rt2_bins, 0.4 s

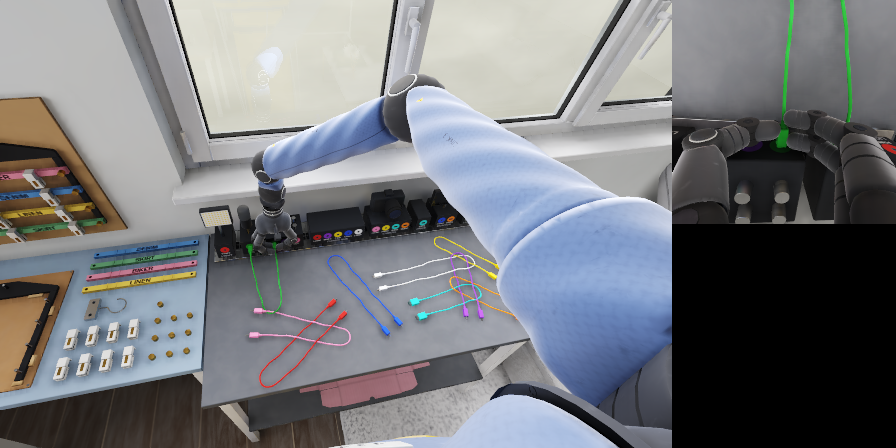R 840 21 48, -4 8 -100, 4 100 8, 5, tips 0 -16 158, 15 9 160, -15 14 161. Base. Head -16 49. Camera 134 42 961, 63 -21 -75, -28 -96 4

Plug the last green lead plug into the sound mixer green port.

0 118 129 134 128 128 128 209 128 120 130 128 137 129 128 138 130 128 128 128 128 128
